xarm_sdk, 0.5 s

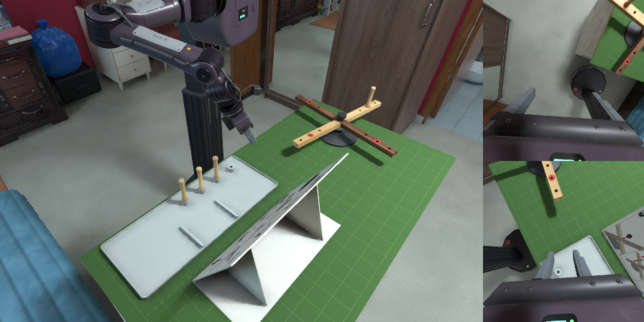R 343 -361 162, 27 34 -90, 79 -61 0, 36. L 337 404 361, 0 0 -100, 0 -100 0, 110. Base. Camera 711 -1063 761, -37 65 -67, 87 49 0
right.set_servo_cartesian([342.9, -360.5, 161.8, 179.9, -25.4, 52.2])
right.set_gripper_position(282)
left.set_servo_cartesian([337.4, 403.9, 360.7, 179.9, 0.2, -0.1])
left.set_gripper_position(850)
base.move(0.0, 0.0, 0.0)

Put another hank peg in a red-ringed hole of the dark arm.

right.set_servo_cartesian([277.5, -446.7, 148.8, 180.0, -25.3, 52.1])
left.set_servo_cartesian([337.5, 404.2, 360.8, 179.9, 0.1, -0.1])
base.move(-0.1, 0.0, 0.0)
